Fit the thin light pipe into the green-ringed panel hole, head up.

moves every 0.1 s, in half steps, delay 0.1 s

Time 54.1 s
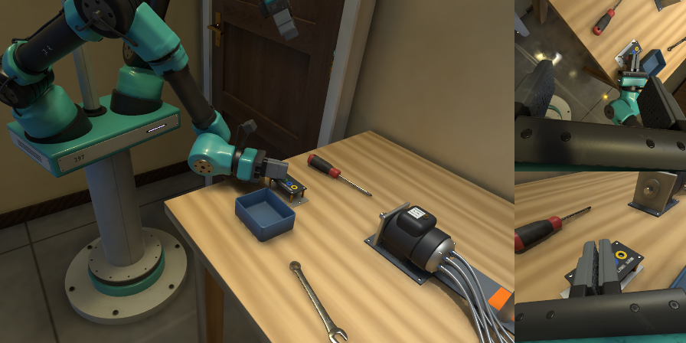C534 R525615425599505484486478404003 L524552490544581461478467408094

hold
R499500498506500499503
R498498497519500496500
R500496496526502496500
R501496497527502495500
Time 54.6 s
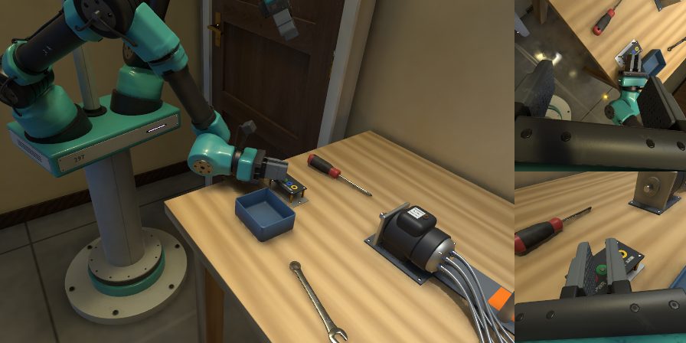C534 R524615425599505484485485402015 L524552490544581461478467408094

R501496497521502497500
R499500498511500498500
hold
hold
hold
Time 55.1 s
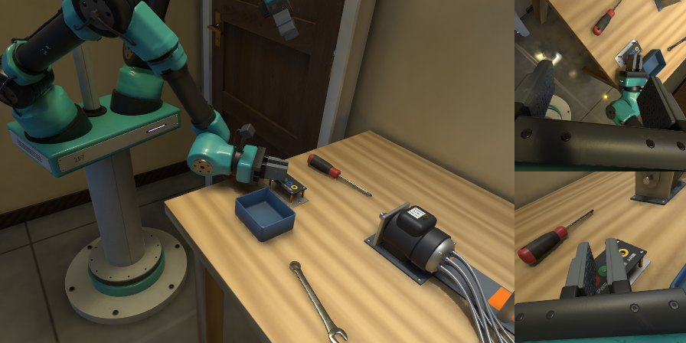C534 R524614424599505484484500401015 L524552490544581461478467408094

R505500509
R507500517
R506504515
R502508508
R501510502
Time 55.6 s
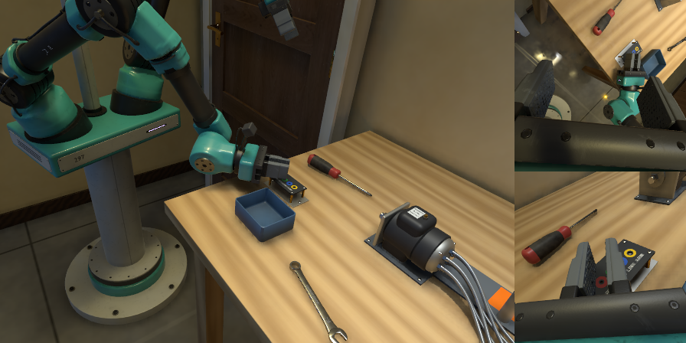C534 R526614427599505484484500401015 L524552490544581461478467408094

R500510500
R500508500
hold
hold
R498494501
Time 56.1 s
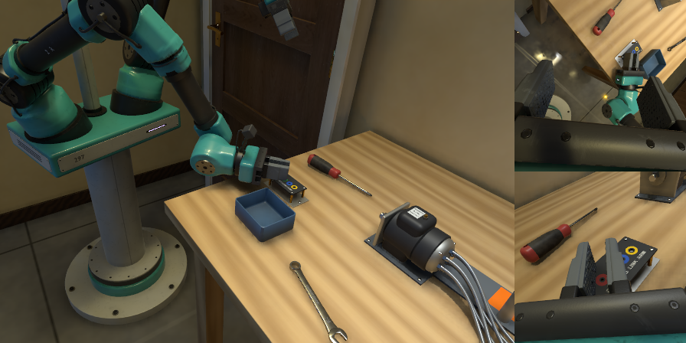C534 R526615427599504484484500401015 L524552490544581461478467408094

R497478502501500506500
R489460502503500517500
R480448502506500526530
R470444504506500529500
R460442507505500532500
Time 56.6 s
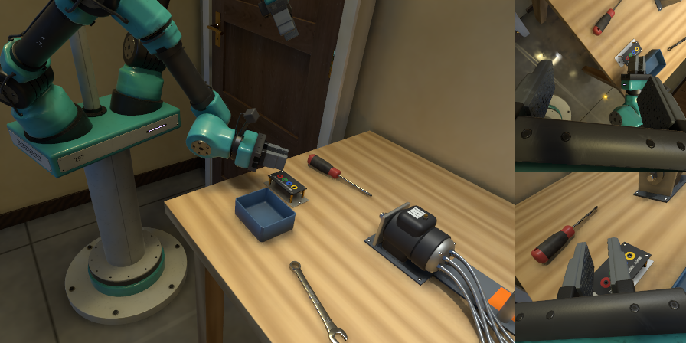C534 R522606427597518484484500401024 L524552490544581461478467408094

R449442509505500532500
R443444510505500532500
R447456508504500526500
R457466506504500519500
R477482504
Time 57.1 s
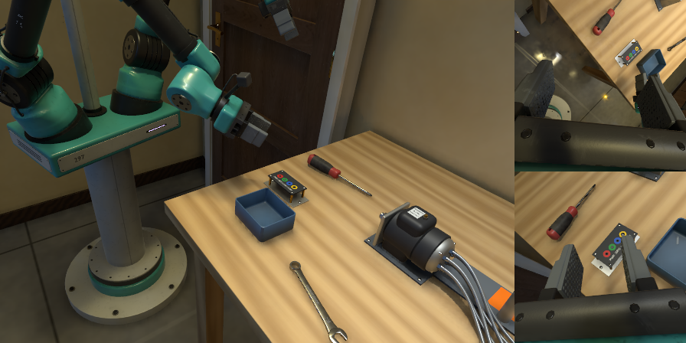C534 R508593430589544485484500401045 L524552490544581461478467408094

R494496501500500504500
hold
hold
hold
R500500500
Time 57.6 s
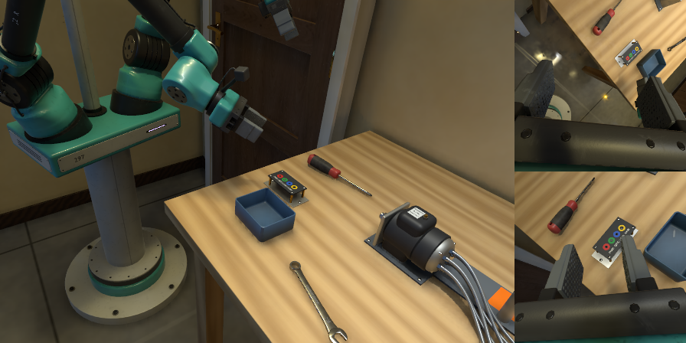C534 R507591430587547486484500401045 L524552490544581461478467408094

hold
hold
hold
hold
hold
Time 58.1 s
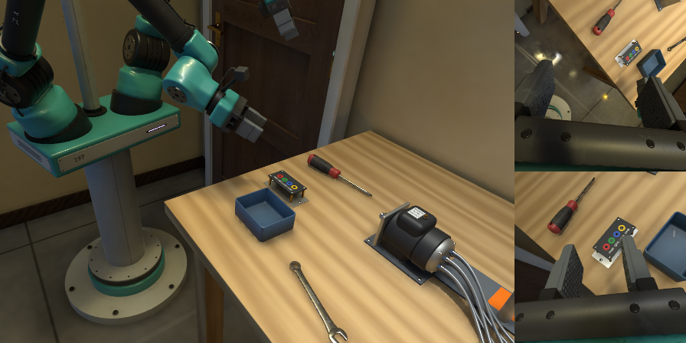C534 R507591430587547486484500401045 L524552490544581461478467408094

done
